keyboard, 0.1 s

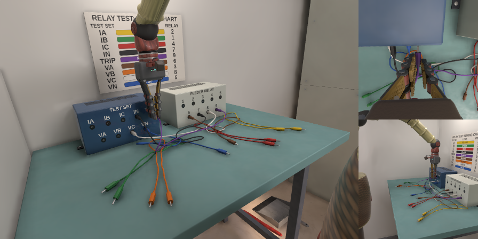R -101 200 679, 0 100 -1, 84 0 55, 10. Base. Camera 309, -2 32 95, 100 7 0

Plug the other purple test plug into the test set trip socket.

> x10
